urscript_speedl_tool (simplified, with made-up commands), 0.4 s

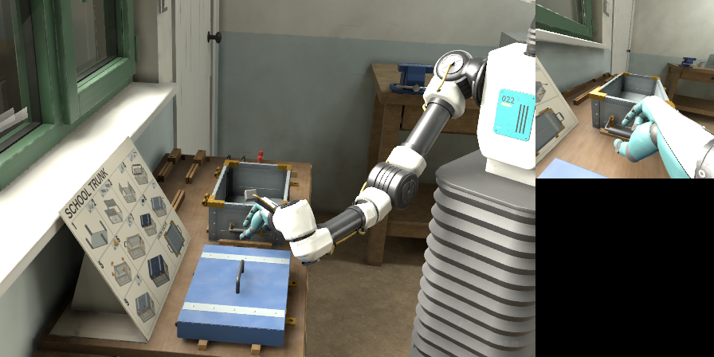R -23 677 1318, -54 78 32, 12 -31 94, 16, tips 15 26 124, 15 68 125, 7 44 73, -10 39 64, -21 39 58. Base. Camera 765, 2 38 92, 100 -4 0

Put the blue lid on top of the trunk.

speedl(in_tool([0.026, 0.013, -0.037, 0.00, 0.00, 0.00]), a=5)
rq_move(215)
set_thumb([0.000, 0.000, 0.000])
set_index([0.000, 0.000, 0.000])
set_middle([0.001, -0.003, 0.001])
set_ring([0.001, 0.001, 0.003])
set_little([-0.001, 0.000, 0.003])
set_base([0.000, 0.000, 0.000])
